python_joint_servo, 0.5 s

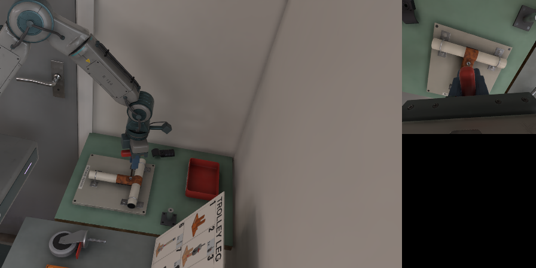R joints -46 30 -30 110 20 46 161, 495 179 118, -1 -1 -100, 41 -91 1, 17. Torso joints 499. Base. Camera 622 -705 1041, 5 76 -65, 98 10 19
arm.servo_j([-0.807, 0.523, -0.526, 1.921, 0.350, 0.797, 2.809])
arm.gripper.move(0.017)
torso.move(0.499)
base.move(0.000, 0.000, 0.000)

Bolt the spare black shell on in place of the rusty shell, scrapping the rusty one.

arm.servo_j([-0.805, 0.531, -0.520, 1.928, 0.357, 0.782, 2.806])
arm.gripper.move(0.000)
